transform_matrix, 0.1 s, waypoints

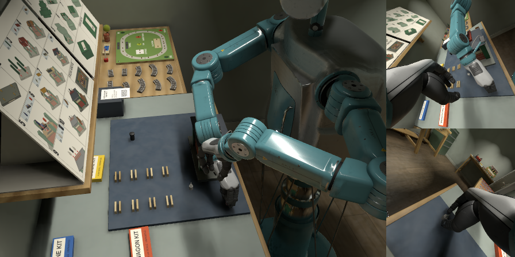R 340 199 30, -1 3 -100, -26 97 3, 11, tips 15 28 125, 15 65 126, 6 43 74. L 397 264 211, 3 -5 -100, -50 86 -6, 25, tips 15 -27 124, 21 -67 126, 4 -67 125. Base. Camera 562 1007 915, -12 -80 -60, -99 15 -1
right matrix: -0.966 -0.260 -0.010 0.340 -0.260 0.965 0.027 0.199 0.002 0.029 -1.000 0.030; gripper: 0.011; thumb: 0.015 0.028 0.125; index: 0.015 0.065 0.126; middle: 0.006 0.043 0.074
left matrix: -0.863 -0.505 0.025 0.397 -0.505 0.861 -0.051 0.264 0.004 -0.057 -0.998 0.211; gripper: 0.025; thumb: 0.015 -0.027 0.124; index: 0.021 -0.067 0.126; middle: 0.004 -0.067 0.125
base: 0.000 0.000 0.000

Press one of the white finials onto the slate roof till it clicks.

right matrix: -0.962 -0.274 -0.006 0.340 -0.274 0.961 0.032 0.199 -0.003 0.032 -0.999 0.025; gripper: 0.003; thumb: 0.015 0.033 0.124; index: 0.016 0.059 0.126; middle: 0.006 0.044 0.075
left matrix: -0.863 -0.505 0.025 0.396 -0.505 0.861 -0.051 0.265 0.004 -0.057 -0.998 0.212
